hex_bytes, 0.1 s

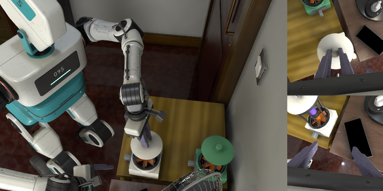R -109 1034 368, 46 81 35, 11 35 -93, 100. L 16 954 494, 17 98 -6, -34 0 -94, 21. Base. Camera 1145, 0 81 59, 100 -1 0

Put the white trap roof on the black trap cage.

8008008008008008003778028017FA8078097FAA46800800800
